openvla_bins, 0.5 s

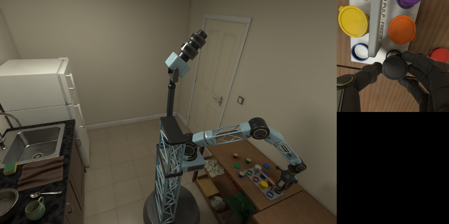R 938 620 1362, -7 84 53, 87 -21 45, 50, tips 0 -33 175, 30 26 177, 0 41 178, -30 24 177. Base. Camera 1261, 7 -85 -53

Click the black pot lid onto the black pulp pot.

126 142 136 128 128 128 60 128 128 128 128 128 128 128 129 129 128 128 128 128 128 128
